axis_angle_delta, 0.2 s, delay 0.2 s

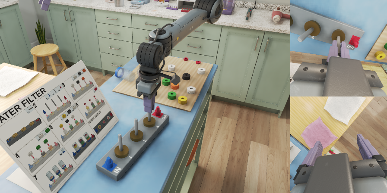R 429 -382 353, 46 -14 -88, -29 -96 0, 94. L 377 280 106, 0 0 -100, -92 -40 0, 10. Base. Camera 839 780 638, -54 -61 -58, -74 67 -1

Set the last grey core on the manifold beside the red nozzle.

right position: 0.0 0.0 0.0
left position: -0.4 0.0 -2.3; rotation: -0.34 0.94 -0.08 0.3; gripper: 0.0
base: 0.0 0.0 0.0
